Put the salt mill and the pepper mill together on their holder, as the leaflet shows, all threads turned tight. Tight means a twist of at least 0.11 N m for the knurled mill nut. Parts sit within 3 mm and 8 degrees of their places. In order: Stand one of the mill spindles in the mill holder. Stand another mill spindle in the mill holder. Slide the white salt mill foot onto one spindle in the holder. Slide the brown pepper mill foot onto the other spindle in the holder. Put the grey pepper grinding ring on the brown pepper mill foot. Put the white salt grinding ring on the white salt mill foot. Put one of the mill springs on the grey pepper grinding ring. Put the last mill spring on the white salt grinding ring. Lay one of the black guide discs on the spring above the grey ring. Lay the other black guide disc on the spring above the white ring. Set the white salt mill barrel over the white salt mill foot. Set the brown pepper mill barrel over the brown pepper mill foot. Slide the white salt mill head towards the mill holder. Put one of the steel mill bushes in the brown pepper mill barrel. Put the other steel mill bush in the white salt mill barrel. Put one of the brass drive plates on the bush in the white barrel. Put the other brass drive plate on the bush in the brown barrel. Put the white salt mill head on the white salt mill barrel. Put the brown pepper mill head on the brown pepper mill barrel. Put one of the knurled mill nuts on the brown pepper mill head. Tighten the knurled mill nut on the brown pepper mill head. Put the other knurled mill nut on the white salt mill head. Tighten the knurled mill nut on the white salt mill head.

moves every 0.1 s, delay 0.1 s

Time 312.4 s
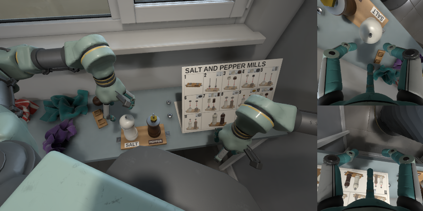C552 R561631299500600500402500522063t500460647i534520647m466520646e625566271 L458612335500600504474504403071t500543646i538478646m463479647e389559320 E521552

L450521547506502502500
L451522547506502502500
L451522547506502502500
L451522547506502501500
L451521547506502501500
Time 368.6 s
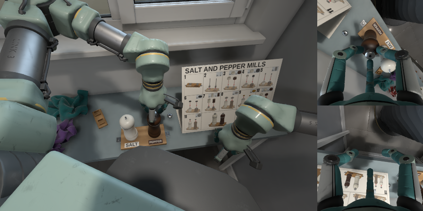C552 R561632299500600500402500522063t500460647i534520647m466520646e624566271 L496611326498600501525502403037t500526646i523487647m477487647e431533341 E521552

L500499499502425499500
L500499499502425499500
L500499499501425499500
L500499498501425498500
L500498499502425498500
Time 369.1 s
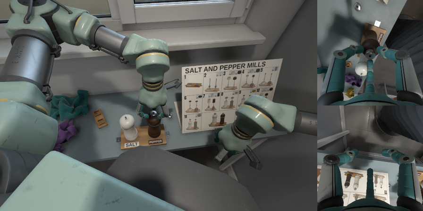C552 R561632299500600500402500522063t500460647i534520647m466520646e624566271 L496611326498600501593502463037t500526646i523487647m477487647e430540342 E521552

L499499499502427499500
L499499499501440499500
L500499499501456499500
L500498499500475500500
L500499498500488500500
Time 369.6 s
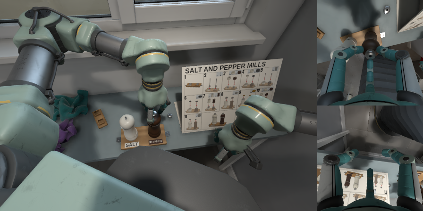C552 R561632299500600500402500522063t500460647i534520647m466520646e624566271 L496611326498600502588501548037t500526646i523487647m477487647e429545343 E521552

hold
hold
hold
hold
L500499499500502500500t500495500i495503500m504503500
L500498499500505500500
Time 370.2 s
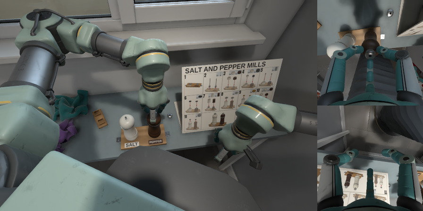C552 R561632299500600500402500522063t500460647i534520647m466520646e624566271 L496611326498600501586501551036t500525647i523487647m478487647e429546343 E521552

L500498499500511500500t500495500i495503500m504503500
L500498499500518500500t500495500i495503500m505503500
L500499499500527501500t500498500i497502499m503501499
L499499499500533501500t500491496i487507494m512507494
L499499499500537501500t500496499i494503498m505503498
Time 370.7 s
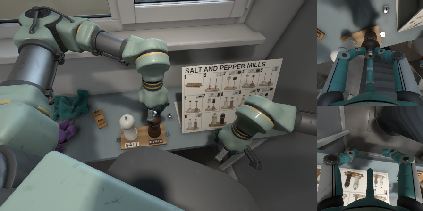C552 R561632299500600500402500522063t500460647i534520647m466520646e624566271 L496611326498600502596501526022t500519646i516491646m483491646e430544343 E521552

L500499499499538500500t500488495i485509492m515508493
L500499499499539500500t500480490i476514484m525513485
L500499499499539501500t500478487i473516480m528515481
L500498499500539501500t500480488i475515482m525514483
L500498499500539501500t500482490i477514484m523513485
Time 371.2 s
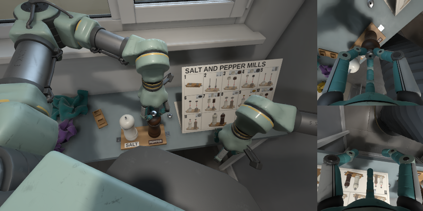C552 R561632299500600500402500522063t500460647i534520647m466520646e624566271 L496611326498600502596502473018t500517645i515491646m485491646e430540342 E521552

L500498499499539500500
L499498499499539500500t500481490i475515483m525514483
L499498499499539501500t500480489i474516482m526515482
L499498499500539501500
L500498498500539501500
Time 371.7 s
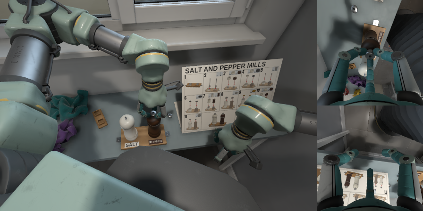C552 R561632299500600500402500522063t500460647i534520647m466520646e624566271 L496611326498600502568503427018t500517645i515492646m485491646e431536342 E521552

L500499498499539501500
L500498499499539501500t500481490i475515483m525514483
L500499499499539501500e503489499
L500498499499539500500
L500498499499539500500
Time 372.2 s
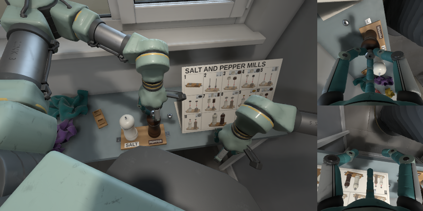C552 R561632299500600500402500522063t500460647i534520647m466520646e624566271 L496611326498600502521502402018t500517645i515492646m485491646e432532341 E521552

L500498499499539501500
L499499499500539501500
L500499499500539501500i476515484m524514484
L500499499500539500500
L499498498499539501500
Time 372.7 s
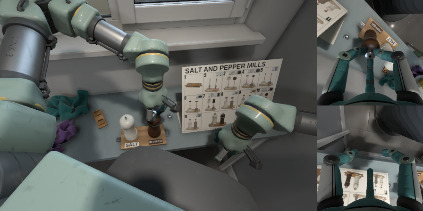C552 R561632299500600500402500522063t500460647i534520647m466520646e624566271 L496611326498600502467501406018t500517646i515492646m485491646e432529341 E521552

L499498499499539501500
L499498499499539501500
L500499499499539501500
L500498499500539501500
L500498499500538501500t500482491i477514485m523514485
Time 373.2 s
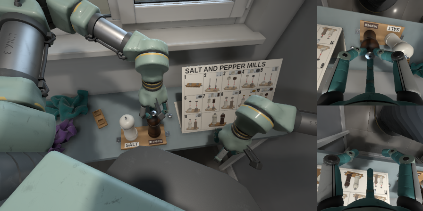C552 R561632299500600500402500522063t500460647i534520647m466520646e624566271 L496611326498600501423500436018t500517646i515492646m485491646e433526340 E521552

L500498499500533500500
L500499498500526500500
L499499499500521500500
L499499499500518501500t500482491i479513486m522512486
L500498499500513501500t500483491
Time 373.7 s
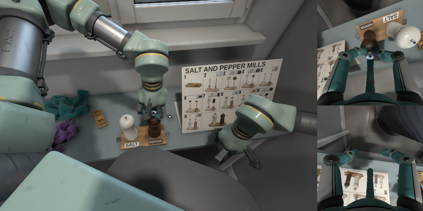C552 R561632299500600500402500522063t500460647i534520647m466520646e624566271 L496611326499600502405499469019t500517646i515492646m485492646e434524340 E521552

Li479513487
Li480513487m521512487
hold
hold
L499499499500498500500t500487494i484510491m517509491
L499499499500495500500t500495498i494504497m506503497
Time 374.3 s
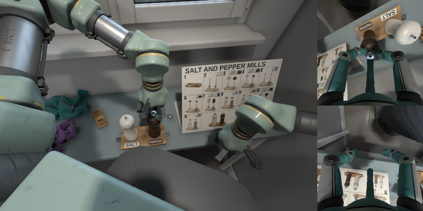C552 R561632299500600500402500522063t500460647i534520647m466520646e624566271 L496611326498600502403499475019t500517646i515492646m484492646e434524340 E521552

L499499499500489500500t500501500i501500500m499500500
L499499499500480499500t500502500i502499500m498499500
L499498499501463499500t500503500i502498500m497499500
L499499499501445499500t500504500i503498500m497498500
L499499499501433499500t500505500i505497500m496498500
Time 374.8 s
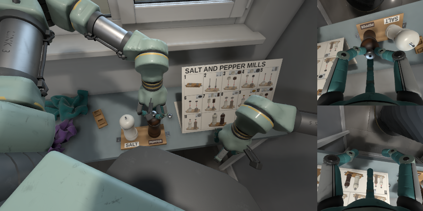C552 R561632299500600500402500522063t500460647i534520647m466520646e624566271 L496611326498600502418500443026t500521646i518490646m482490646e433526340 E521552

L500499499501427499500m497498500
L500499499502426499500i503498500m498498500e498512503
L500499499502426499500
L500499499502430499500
L500499498501437499500
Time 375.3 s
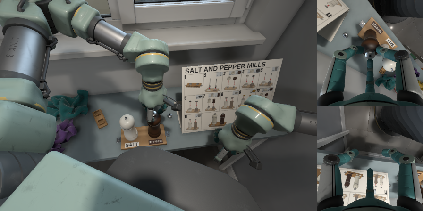C552 R561632299500600500402500522063t500460647i534520647m466520646e624566271 L496611326498600502505502400034t500525646i522488646m479488646e432531341 E521552

L500499498501452499500
L500499499501466499500
L499499499501481499500
hold
L499498499500497500500
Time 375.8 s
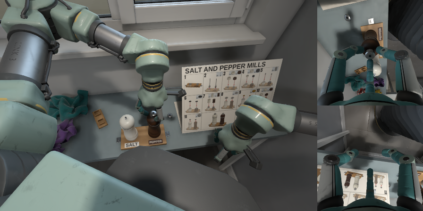C552 R561632299500600500402500522063t500460647i534520647m466520646e624566271 L496611326498600502550503413034t500525646i522488646m479487646e431534342 E521552

L500498499
hold
hold
L500499499500502500500t500495500i496502500m504502500
L500499499500505500500
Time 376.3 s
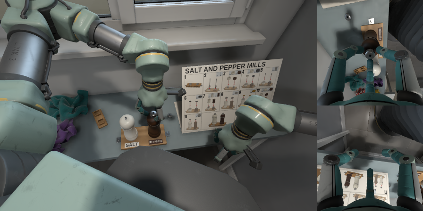C552 R561632299500600500402500522063t500460647i534520647m466520646e624566271 L496611326498600502550502413031t500523646i521488646m480488646e431534342 E521552

L500499499500511500500
L500499499500518500500t500496500i496502500m504502500
L499499498500526500500t500498499i497501499m502502499
L499499498499533501500t500491496i488507494m511507494
L499499499499537501500t500483492i480512488m520512488
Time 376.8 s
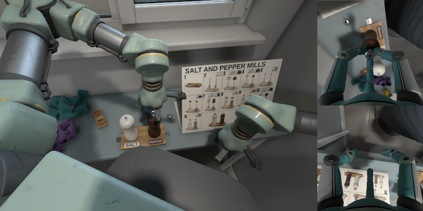C552 R561632299500600500402500522063t500460647i534520647m466520646e624566271 L496611326498600502526502403022t500518646i516490646m484491646e431533341 E521552

L500499499499539501500t500484493
L500498499500539500500t500485493i483511490m519509489
L500498499500539500500t500485492i483513489m521509488
L500498499500539501500t500482491i481515487m525510486
L500499499500500500500t500480489i480518484m528510483
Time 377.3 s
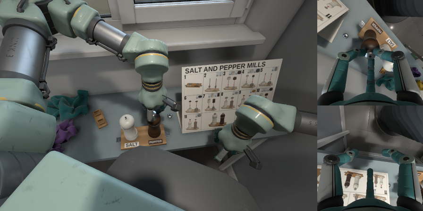C552 R561632299500600500402500522063t500460647i534520647m466520646e624566271 L496611326498600502473501404019t500517645i513489645m483495645e432530341 E521552

Lm528508484
Li480520484m528507484
Li479520483
hold
Li477521482
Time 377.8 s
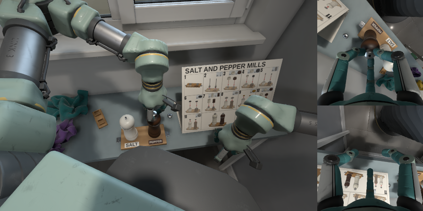C552 R561632299500600500402500522063t500460647i534520647m466520646e624566271 L496611326499600502484501401018t500517645i515489645m485494645e432530341 E521552

L499499499500502500500
L499499499500505500500
L499499499500508500500t500480488i478521482m527507484
L500499498500509500500
L500499498500509500500
L500498499500509500500t500481489i477521481m528506483
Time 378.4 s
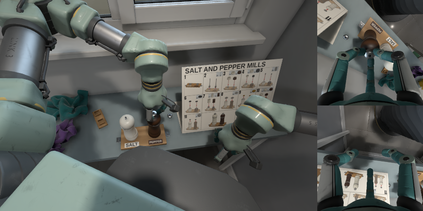C552 R561632299500600500402500522063t500460647i534520647m466520646e624566271 L495611326499600501476501403018t500516645i516491645m485493645e432530341 E521552

L500498499500509500500
L500498499500507500500i474517482
L500499499500497500500
hold
Lt500482490i473516481
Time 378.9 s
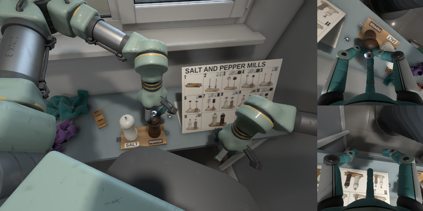C552 R561632299500600500402500522063t500460647i534520647m466520646e624566271 L495611326499600501471501404018t500515645i518494645m486493645e432530341 E521552

L500499499500499500500
Li472514481
L500499499500502500500
L500499499500505500500
L500499499500508500500
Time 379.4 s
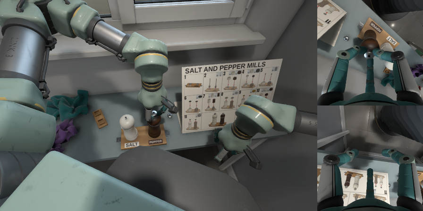C552 R561632299500600500402500522063t500460647i534520647m466520646e624566271 L496611326499600501472501404018t500515645i518493645m486492645e432530341 E521552

L500499499500509500500
L500499498500508500500
hold
Li472515480m528507483
hold
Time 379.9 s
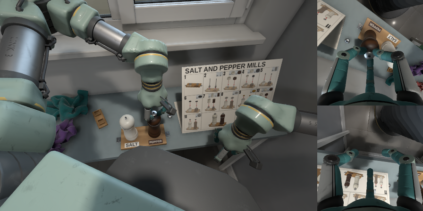C552 R561632299500600500402500522063t500460647i534520647m466520646e624566271 L496611326499600501464501407018t500515645i517492645m485492645e432530341 E521552

hold
L499499499500504500500
L499498499500507500500
L499498499500509500500i473514481m526512483
L500498499500509500500
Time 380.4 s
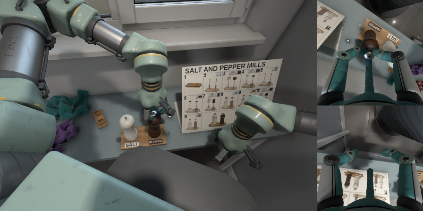C552 R561632299500600500402500522063t500460647i534520647m466520646e624566271 L495611326499600501458501409018t500515645i516491645m487488645e432529341 E521552

hold
hold
Lm526513482
L500499499500500500500
hold
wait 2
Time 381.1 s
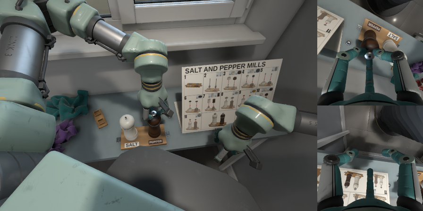C552 R561632299500600500402500522063t500460647i534520647m466520646e624566271 L496612326499600501455501411018t500515645i515491645m486489645e432529341 E521552

L499499499500500500500
L499499499500501500500
L499499499500503500500
L500499498500507500500
L500499498500514500500
L500499499500522500500
L500499499500530500500
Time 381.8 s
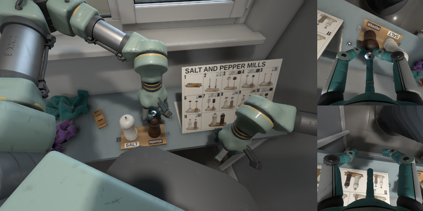C552 R561632299500600500402500522063t500460647i534520647m466520646e624566271 L496612326499600501444501417018t500515645i514489645m485490645e432528340 E521552

L500499499500532500500
L500499499500527500500
L499498499500520500500t500483491i477518483m530510482
L500498499500516500500
L500499499500514500500i479521483m531508481
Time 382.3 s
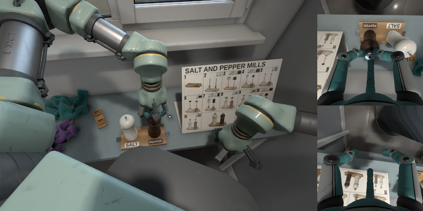C552 R561632299500600500402500522063t500460647i534520647m466520646e624566271 L495611326499600502418500442019t500516645i512487645m483493645e432527340 E521552

L500499499500496500500
Li479523481m530506482
hold
Li478523481m529505483
hold
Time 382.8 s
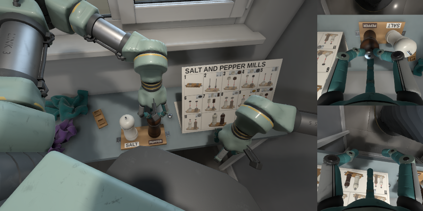C552 R561632299500600500402500522063t500460647i534520647m466520646e624566271 L496611326499600501422500438018t500516645i515488645m486493645e432527340 E521552

L500499498500502500500
L500499498500505500500
L500499499500507500500t500482490i477523481m528504484
L500499499500506500500
L500499499500505500500
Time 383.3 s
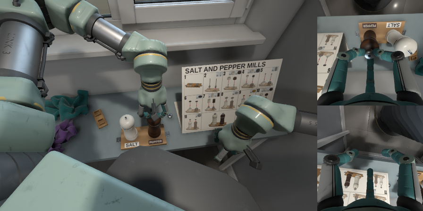C552 R561632299500600500402500522063t500460647i534520647m466520646e624566271 L496611326500600501419500442018t500516645i515488645m486493645e432527340 E521552

L500499499500499500500i478525481
hold
hold
Li478525480m527502484
hold
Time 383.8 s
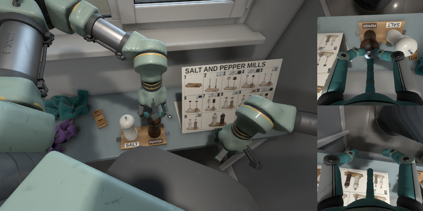C552 R561632299500600500402500522063t500460647i534520647m466520646e624566271 L496611326500600501420500441018t500516645i515488646m487493644e432527340 E521552

Lt500489495i484513490m515505492
L500498498t500498499i497503499m503501499
Lt500501500i501500500m499500500
L500497498t500502500i502499500m498498500
L500495500t500503500i503499500m498497500
L501488501501499500500t500506500i505499500m495496500
L506482509503496501500t500507501i506499501m494495501
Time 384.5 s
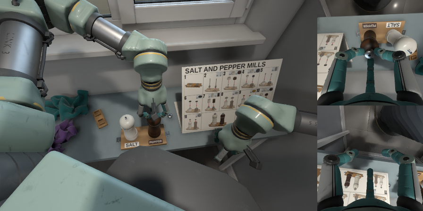C552 R561632299500600500402500522063t500460647i534520647m466520646e624566271 L496609326500600501420501441029t500522646i519486646m481490645e432526340 E521552

L516477525505491503500i505500501
L522485539504486503500
L521506542498484501500t500502500
L516530539492483498500m499499501
L510548538489484495500t500501500
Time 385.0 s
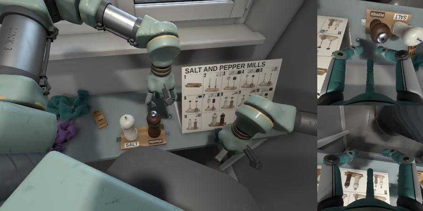C552 R561632300500600500402500522063t500460647i534520647m466520646e624566271 L502609339497600501431499428037t500527646i523486647m477487646e437526341 E521552

L509557539491484494500
L510560540494484494500
L515558532498484494500
L524553512501485493500
L527544494504487494500
